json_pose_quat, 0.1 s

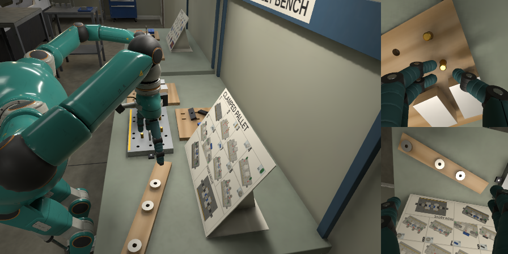R 361 -409 260, 0 0 -100, 0 100 0, 126, tips 0 -75 146, 12 74 147, -12 74 147. L 536 410 67, -1 1 -100, 66 75 0, 22, tips 0 20 145, 12 -19 147, -12 -18 147. Base. Camera 235 -921 663, 35 75 -56, 92 -40 3
{"right": {"position": [0.361, -0.409, 0.260], "rotation": [0.002, 0.000, 1.000, -0.001], "gripper": 0.126, "thumb": [0.000, -0.075, 0.146], "index": [0.012, 0.074, 0.147], "middle": [-0.012, 0.074, 0.147]}, "left": {"position": [0.536, 0.410, 0.067], "rotation": [0.004, -0.356, -0.935, -0.001], "gripper": 0.022, "thumb": [0.000, 0.020, 0.145], "index": [0.012, -0.019, 0.147], "middle": [-0.012, -0.018, 0.147]}, "base": [0.000, 0.000, 0.000]}

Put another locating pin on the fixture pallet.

{"left": {"position": [0.536, 0.410, 0.053], "gripper": 0.013, "thumb": [0.000, 0.016, 0.145], "index": [0.012, -0.014, 0.147], "middle": [-0.012, -0.013, 0.147]}}
